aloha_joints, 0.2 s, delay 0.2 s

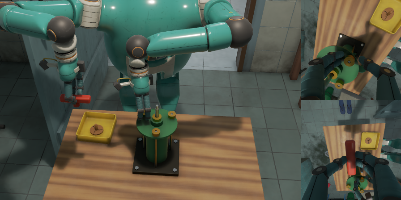R joints 130 77 -77 98 -69 101 57, 505 -238 302, 0 1 -100, -99 10 0, 15, tips 0 -16 144, 12 16 145, -12 16 145. L joints 132 38 -83 99 -82 85 -79, 468 -39 198, 15 2 -99, -97 -21 -15, 38, tips 0 27 144, 12 -24 146, -12 -31 147. Torso joints 370. Base. Camera 1347 -26 1049, -74 1 -67, 3 100 -1
[2.306, 0.660, -1.456, 1.730, -1.425, 1.484, -1.372, 0.30, 0.000, 0.027, 0.144, 0.012, -0.024, 0.146, -0.012, -0.031, 0.147, 2.264, 1.350, -1.337, 1.708, -1.201, 1.768, 1.004, 0.12, 0.000, -0.016, 0.144, 0.012, 0.016, 0.145, -0.012, 0.016, 0.145, 0.370, 0.000, 0.000, 0.000]

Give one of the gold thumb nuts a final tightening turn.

[2.305, 0.661, -1.455, 1.731, -1.425, 1.484, -1.372, 0.47, 0.000, 0.038, 0.145, 0.012, -0.038, 0.147, -0.012, -0.038, 0.146, 2.264, 1.349, -1.337, 1.708, -1.201, 1.768, 1.004, 0.01, 0.000, 0.019, 0.123, 0.012, -0.016, 0.126, -0.012, -0.017, 0.125, 0.370, 0.000, 0.000, 0.000]
